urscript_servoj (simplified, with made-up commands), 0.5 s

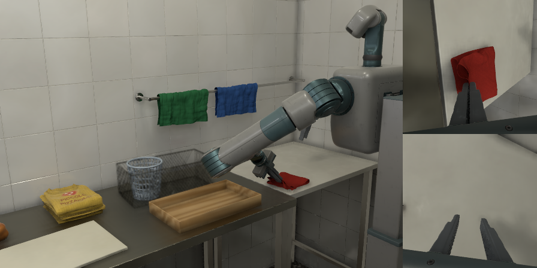R joints 77 53 -86 99 75 -71 24, 673 -320 160, 25 10 -96, 39 -92 1, 46. L joints 44 42 -74 110 74 -44 64, 495 23 38, 5 -71 -70, 14 -69 71, 2. Torso joints 885. Base. Camera -841 1286 710, 83 -51 -24, -53 -85 -2
right: servoj([1.3512, 0.9313, -1.4926, 1.7320, 1.3036, -1.2422, 0.4229])
right: rq_move(164)
left: servoj([0.7670, 0.7269, -1.2917, 1.9260, 1.2997, -0.7747, 1.1256])
left: rq_move(251)
set_torso([0.885])
set_base([0.000, 0.000, 0.0000])

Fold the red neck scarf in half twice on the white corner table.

left: servoj([0.7223, 0.7471, -1.2628, 1.9262, 1.4027, -0.6852, 1.0111])
left: rq_move(255)
set_base([0.000, 0.000, 0.0001])
